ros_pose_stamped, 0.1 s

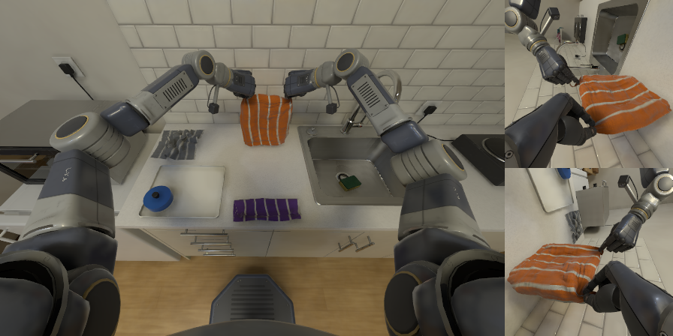R 735 -149 1199, 70 0 -71, 0 100 0, 0, tips 12 44 124, 17 54 126, 6 45 63, -10 43 56, -22 42 51. L 735 26 1200, 71 0 -71, 0 100 0, 0, tips 15 -40 125, 18 -55 127, 7 -45 63, -10 -43 56, -22 -42 51. Base. Head 0 52. Camera 112 -1 1540, 62 0 -79, 0 -100 0
right_pose: {position: {x: 0.7347, y: -0.1491, z: 1.1994}, orientation: {x: 0.002, y: 0.925, z: 0.001, w: 0.381}}
right_gripper: {position: 0.0000}
right_thumb: {thumb_x: 0.0116, thumb_y: 0.0438, thumb_z: 0.1239}
right_index: {index_x: 0.0171, index_y: 0.0544, index_z: 0.1262}
right_middle: {middle_x: 0.0064, middle_y: 0.0447, middle_z: 0.0626}
right_ring: {ring_x: -0.0101, ring_y: 0.0427, ring_z: 0.0558}
right_little: {little_x: -0.0218, little_y: 0.0416, little_z: 0.0509}
left_pose: {position: {x: 0.7352, y: 0.0264, z: 1.2003}, orientation: {x: 0.002, y: 0.924, z: -0.001, w: 0.383}}
left_gripper: {position: 0.0000}
left_thumb: {thumb_x: 0.0147, thumb_y: -0.0401, thumb_z: 0.1249}
left_index: {index_x: 0.0181, index_y: -0.0548, index_z: 0.1267}
left_middle: {middle_x: 0.0067, middle_y: -0.0449, middle_z: 0.0627}
left_ring: {ring_x: -0.0101, ring_y: -0.0426, ring_z: 0.0558}
left_little: {little_x: -0.0218, little_y: -0.0418, little_z: 0.0510}
base: {forward: 0.0000, left: 0.0000, turn_left: 0.000}
head: {pan: -0.001, tilt: 0.900}

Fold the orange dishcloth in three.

right_pose: {position: {x: 0.7378, y: -0.1493, z: 1.2013}, orientation: {x: 0.003, y: 0.922, z: 0.001, w: 0.387}}
right_gripper: {position: 0.0006}
right_thumb: {thumb_x: 0.0170, thumb_y: 0.0640, thumb_z: 0.1151}
right_index: {index_x: 0.0198, index_y: 0.0326, index_z: 0.1156}
right_middle: {middle_x: 0.0064, middle_y: 0.0448, middle_z: 0.0625}
right_ring: {ring_x: -0.0102, ring_y: 0.0429, ring_z: 0.0554}
right_little: {little_x: -0.0214, little_y: 0.0416, little_z: 0.0510}
left_pose: {position: {x: 0.7390, y: 0.0265, z: 1.2025}, orientation: {x: 0.001, y: 0.922, z: 0.000, w: 0.388}}
left_gripper: {position: 0.0005}
left_thumb: {thumb_x: 0.0167, thumb_y: -0.0560, thumb_z: 0.1191}
left_index: {index_x: 0.0196, index_y: -0.0371, index_z: 0.1194}
left_middle: {middle_x: 0.0067, middle_y: -0.0446, middle_z: 0.0633}
left_ring: {ring_x: -0.0100, ring_y: -0.0426, ring_z: 0.0557}
left_little: {little_x: -0.0211, little_y: -0.0409, little_z: 0.0516}
base: {forward: 0.0001, left: 0.0002, turn_left: 0.000}
